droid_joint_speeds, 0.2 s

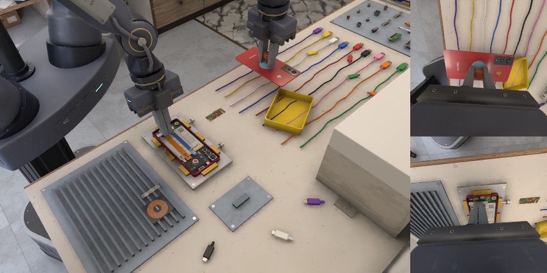R joints -46 46 -21 107 -23 34 76, 437 -33 834, 19 -10 -98, 46 89 0, 0. L joints 10 49 19 68 -37 70 -100, 592 235 879, 0 0 -100, 89 -46 0, 18. Torso joints 463. Camera 738 -456 1372, -29 60 -75, 92 39 -5

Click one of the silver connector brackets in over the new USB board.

[0.04, 0.06, 0.02, 0.00, 0.00, -0.06, -0.01, 1.00, 0.00, 0.01, 0.00, -0.01, 0.00, 0.00, 0.00, 1.00, 0.000]
